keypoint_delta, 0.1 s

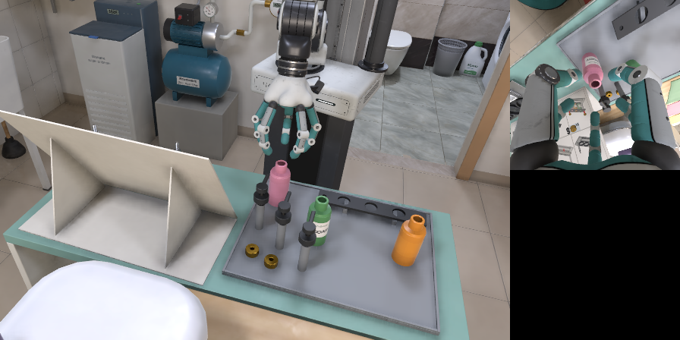R 84 474 735, -4 97 -25, -17 -26 -95, 75, tips 0 -46 147, 43 -14 147, 27 37 147, -27 37 147, -43 -14 147. Base. Camera 634, 3 60 80, 100 -5 0

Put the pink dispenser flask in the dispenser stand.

R495515468506488529511528563t500511500i489504500m493491500r507490500l511503500 B500500500
